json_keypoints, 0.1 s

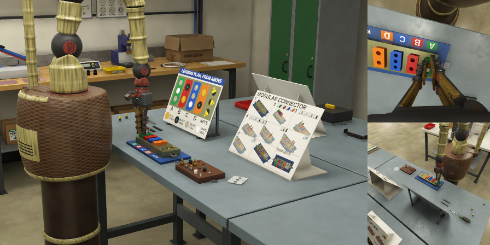R 332 -122 75, -1 0 -100, 0 100 0, 9. Base. Camera -1178 -1857 725, 69 67 -26, 70 -72 0
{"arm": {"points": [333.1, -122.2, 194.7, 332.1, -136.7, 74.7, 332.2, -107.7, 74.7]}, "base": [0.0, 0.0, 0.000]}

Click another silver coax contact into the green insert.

{"arm": {"points": [334.2, -122.0, 194.3, 333.1, -132.1, 74.3, 333.1, -111.8, 74.3]}, "base": [0.1, 0.0, 0.000]}
